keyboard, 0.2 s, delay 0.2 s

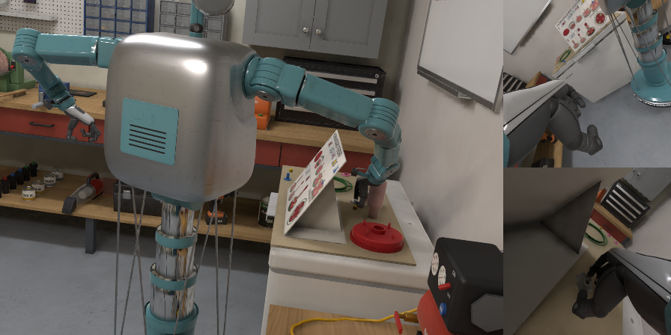R 423 613 1684, -12 99 5, 2 -5 100, 19, tips 17 22 107, 17 69 108, 7 43 68. L -563 548 1878, 0 100 0, -99 0 -14, 26, tips 16 -19 107, 16 -75 108, 6 -44 75. Base. Camera 682, 3 29 96, 99 -10 0

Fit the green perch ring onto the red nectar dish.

R> a1 r45 w3 i2 q4 l1 x3 thumb 0 1 0 index 1 -2 0 middle 0 1 -2
